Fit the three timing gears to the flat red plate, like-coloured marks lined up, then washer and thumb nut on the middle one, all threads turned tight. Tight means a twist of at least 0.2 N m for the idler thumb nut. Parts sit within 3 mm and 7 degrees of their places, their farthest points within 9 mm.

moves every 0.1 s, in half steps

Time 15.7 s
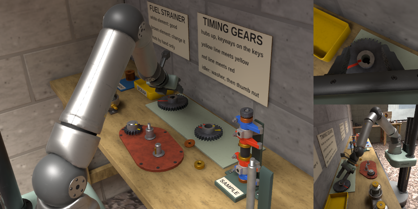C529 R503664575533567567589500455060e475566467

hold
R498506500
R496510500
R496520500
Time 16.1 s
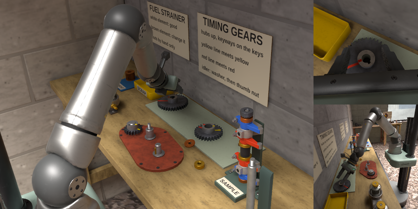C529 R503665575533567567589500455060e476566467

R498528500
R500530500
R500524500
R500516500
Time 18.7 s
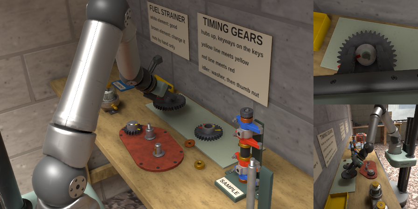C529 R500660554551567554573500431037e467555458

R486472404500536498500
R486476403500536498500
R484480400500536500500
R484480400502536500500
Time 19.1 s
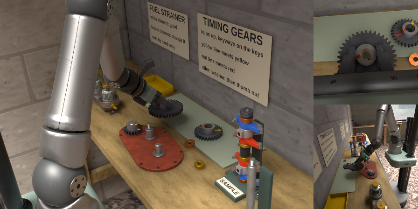C529 R496655530565568536548500413037e459547449

R484484400502536498500
R484488400500536498500
R482494400500536500500
R482500398500536500500
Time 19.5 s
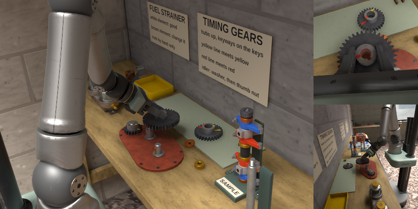C529 R493653508572568517523500403037e453543442

R484512404500534498500
R485524414500532498500
R491528445500524498500
R496524474498516498500
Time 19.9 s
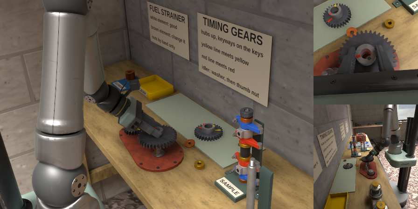C529 R490658491574567501501501400037e451542442

R499514492
R498502498500502500500
R498496500
hold
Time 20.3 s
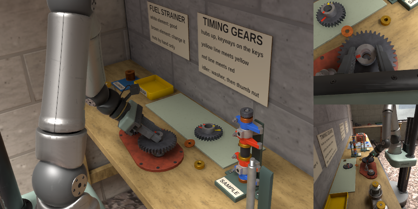C529 R489660490574567498497500400037e452544444

hold
R500500500
R500506500
R500508500500498498500
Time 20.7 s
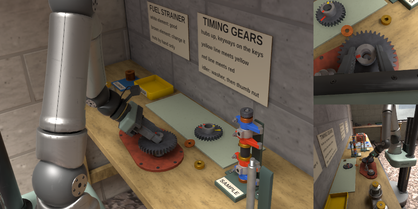C529 R490662490574567498498500400037e453544445

R498508500
R498508500
R498508500
R498508500
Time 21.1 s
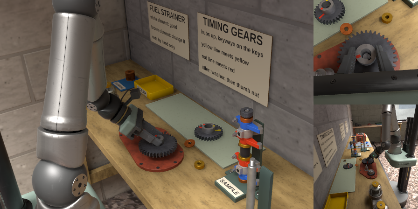C529 R490664490574567499498500400037e454545448

R498506500
R498506500
R498508500e513508509
R498508500e513508509
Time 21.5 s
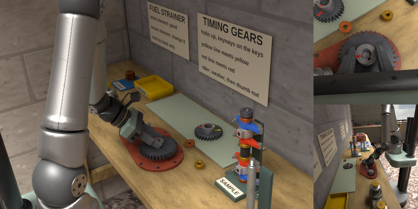C529 R490667490574567499498500400037e456547450

R500508500e505506508
R498508500e501506510
R498508500
R498506500
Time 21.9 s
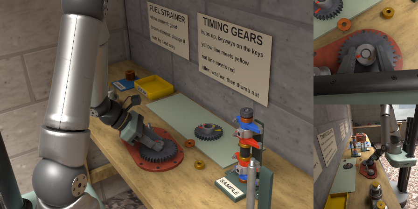C529 R490669490574567499498500400037e457548452

R498506500
R500508500
hold
R498502500
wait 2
R498496500500500500500
hold
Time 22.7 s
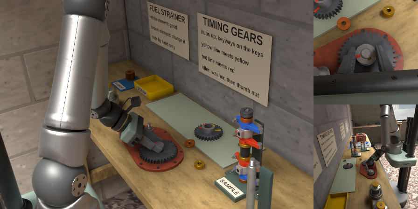C529 R490670490575566499498500400037e457549454

hold
hold
R500500500500500500511
hold
hold
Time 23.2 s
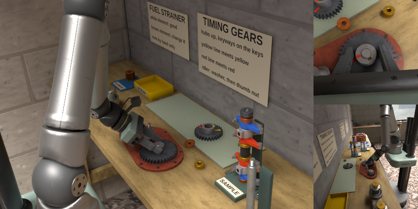C529 R490670490575567499498500400048e457549454

hold
R500498500
R500490500
R508480505500500502516
R532472521500498502500
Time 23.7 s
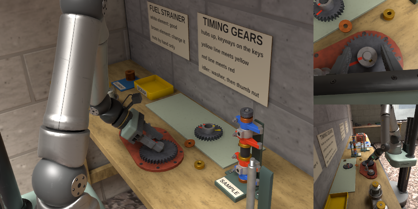C529 R491667491574567499498500400064e457548451

R557470535500496502500
R569476542500496502500
R573480544500496502500
R574486546500494502500
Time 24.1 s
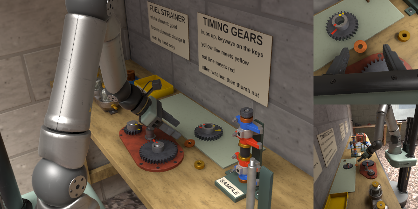C529 R506662500573568501501500400064e461547448

R576490547
R576494547502496500500
R574498546502494500500
R570506546500494502500
